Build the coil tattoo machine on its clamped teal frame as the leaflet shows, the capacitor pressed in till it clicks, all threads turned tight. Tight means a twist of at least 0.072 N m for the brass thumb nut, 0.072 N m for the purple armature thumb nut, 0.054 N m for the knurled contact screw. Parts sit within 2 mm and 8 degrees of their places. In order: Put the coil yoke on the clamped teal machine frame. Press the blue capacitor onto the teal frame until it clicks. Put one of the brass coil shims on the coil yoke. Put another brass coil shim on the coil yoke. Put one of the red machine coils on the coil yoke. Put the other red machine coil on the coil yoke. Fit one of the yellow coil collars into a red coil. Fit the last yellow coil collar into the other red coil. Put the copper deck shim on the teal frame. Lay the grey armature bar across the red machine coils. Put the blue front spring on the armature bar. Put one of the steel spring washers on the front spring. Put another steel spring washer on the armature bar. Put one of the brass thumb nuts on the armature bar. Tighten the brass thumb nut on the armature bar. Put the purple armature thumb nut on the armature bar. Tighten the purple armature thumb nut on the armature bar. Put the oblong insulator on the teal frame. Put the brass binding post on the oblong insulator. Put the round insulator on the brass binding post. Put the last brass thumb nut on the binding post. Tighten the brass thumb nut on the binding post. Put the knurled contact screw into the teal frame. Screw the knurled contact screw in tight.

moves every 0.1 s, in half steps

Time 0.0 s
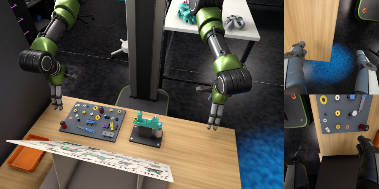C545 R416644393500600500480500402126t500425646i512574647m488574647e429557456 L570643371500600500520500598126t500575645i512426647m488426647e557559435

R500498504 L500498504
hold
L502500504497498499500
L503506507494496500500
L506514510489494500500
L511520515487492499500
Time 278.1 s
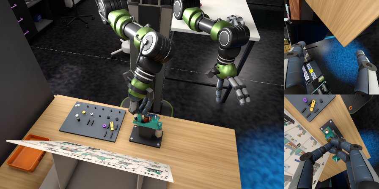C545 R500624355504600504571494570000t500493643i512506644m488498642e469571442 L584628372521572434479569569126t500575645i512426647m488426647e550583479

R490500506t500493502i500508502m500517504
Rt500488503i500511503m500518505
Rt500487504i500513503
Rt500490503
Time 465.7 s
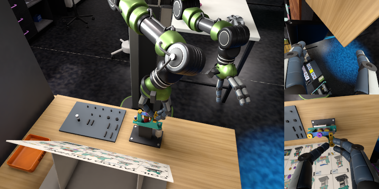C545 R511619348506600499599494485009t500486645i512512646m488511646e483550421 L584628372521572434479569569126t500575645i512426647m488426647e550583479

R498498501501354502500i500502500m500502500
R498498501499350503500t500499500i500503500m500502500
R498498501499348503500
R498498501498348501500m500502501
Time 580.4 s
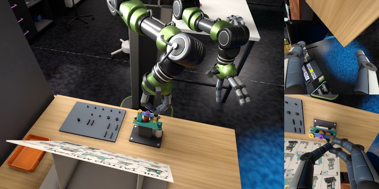C545 R512618351505600500600495497000t500492644i512512646m488498642e482555426 L584628372521572434479569569126t500575645i512426647m488426647e550583479

R497496503
hold
hold
hold
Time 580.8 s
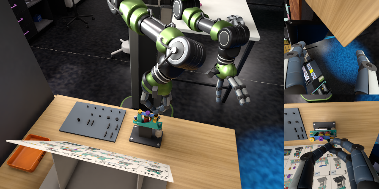C545 R511618351505600499598495482000t500492644i512512646m488497642e483553424 L584628372521572434479569569126t500575645i512426647m488426647e550583479

hold
Rt500511495i500488496m500496498
R501494502t500499500i500499500m500499500
R501492502t500498500i500501500m500501500
R500490504t500500499
R498492505t500500499i500501499m500502499
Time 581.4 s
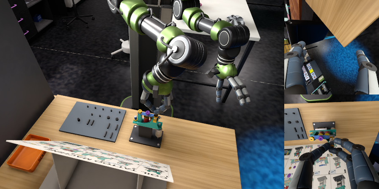C545 R512617351505600499598495482000t500489644i512514647m488498642e483552423 L584628372521572434479569569126t500575645i512426647m488426647e550583479

Rt500499499i500502499m500503500
Rt500494500i500506500m500513502
Rt500494501i500504500m500514504
Ri500501501m500513504
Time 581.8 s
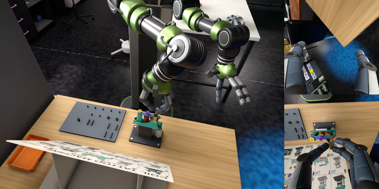C545 R512616352505600499598495482013t500484644i512518646m488510644e483553424 L584628372521572434479569569126t500575645i512426647m488426647e550583479

Rt500497501m500508502
Rm500505501
Rm500503501
hold
hold
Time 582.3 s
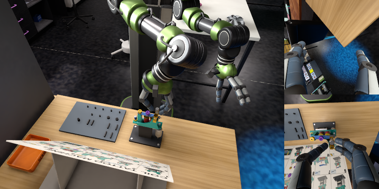C545 R512616351505600499598495482017t500482645i512517647m488516646e483553424 L584628372521572434479569569126t500575645i512426647m488426647e550583479

R499498503498476501500
R501498502498450501500
R503498503500430500500
R502498504500428500500i500499500
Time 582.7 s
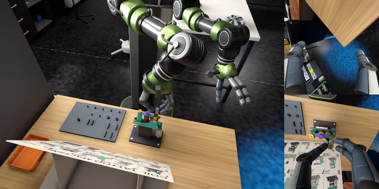C545 R512616351505600500600495503018t500482645i512517647m488517647e482556426 L584628372521572434479569569126t500575645i512426647m488426647e550583479

R501502502500448500500t500503499i500496499m500497499
R499506503t500502501i500496500m500497500
R499506503498490501500t500504501i500495500m500495500
Rt500503501i500495500
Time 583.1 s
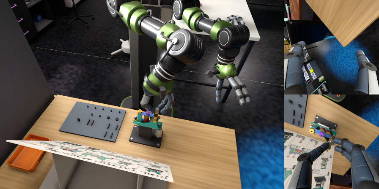C545 R512617351505600501596495526013t500484645i512514647m488514646e481558429 L584628372521572434479569569126t500575645i512426647m488426647e550583479

Rt500505500i500499500m500495500
Rt500506500m500495500
Rt500506500m500495500
Rt500500499i500500499m500495500
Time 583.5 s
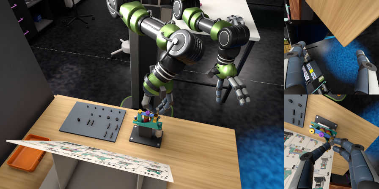C545 R512617351505600501596495527005t500489646i512514647m488509647e481559430 L584628372521572434479569569126t500575645i512426647m488426647e550583479

Rt500503499i500497499m500499500
Rt500513494i500488496m500493497
Rt500522489i500482493m500487493
Rt500518491i500485494m500490494
